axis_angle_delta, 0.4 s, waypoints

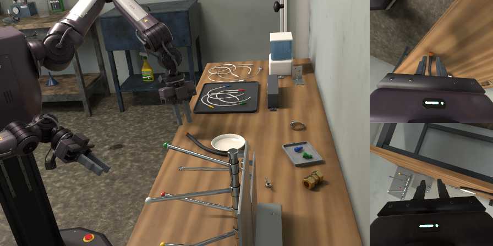R 410 183 65, 79 40 -47, -60 69 -41, 30. L 311 518 54, 27 -4 -96, 13 99 0, 24. Camera 1297 -63 612, -77 45 -44, 55 83 -11

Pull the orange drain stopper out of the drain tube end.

right position: 0.0 0.0 -1.2; rotation: 0.07 -0.18 -0.98 0.1
left position: 0.0 0.0 -1.2
